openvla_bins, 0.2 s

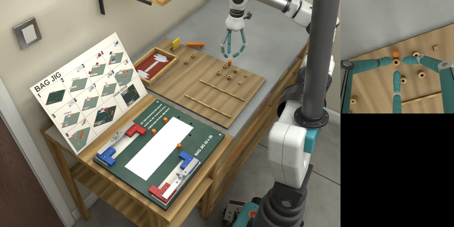R 278 -276 1499, 0 69 73, 9 72 -68, 25, tips 0 -19 200, 17 9 199, -17 9 200. Base. Camera 1004, -1 -68 -73

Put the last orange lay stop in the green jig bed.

128 127 129 128 128 128 36 128 128 128 128 128 128 128 128 128 128 128 128
